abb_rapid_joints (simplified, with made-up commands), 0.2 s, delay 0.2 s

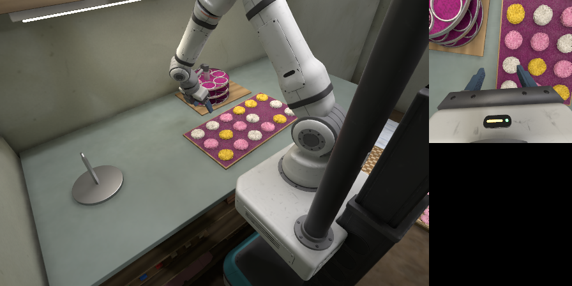R joints -16 31 115 -39 42 -56, 544 43 909, 11 -41 -91, -97 -23 -1, 72. Torso joints 500. Base. Camera -183 499 1469, 61 -43 -67, -60 -80 -4
MoveAbsJ [-16.3,30.8,114.5,-38.8,42.4,-56.2], v10, fine, tool0;
g_MoveTo 71.9;
Set_torso [499.8];
Set_base [0.0,0.0,0.0];

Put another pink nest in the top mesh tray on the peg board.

MoveAbsJ [-25.6,26.7,130.3,-49.1,33.6,-43.6], v400, fine, tool0;
